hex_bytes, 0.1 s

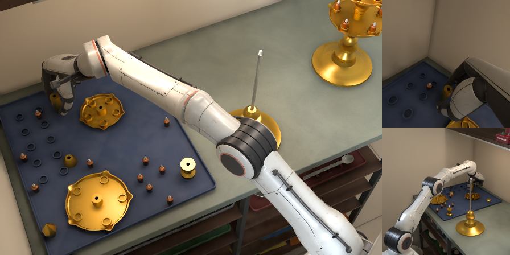R -376 1144 877, -24 96 -17, -64 -3 77, 22, tips 22 36 176, 22 97 178, 9 62 106, -14 57 94, -31 56 85. Base. Camera 1182, 0 82 57, 100 1 0

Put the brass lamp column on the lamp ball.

800800800800800800E017FF81A8008027EA800800800800800800800800800800800800800
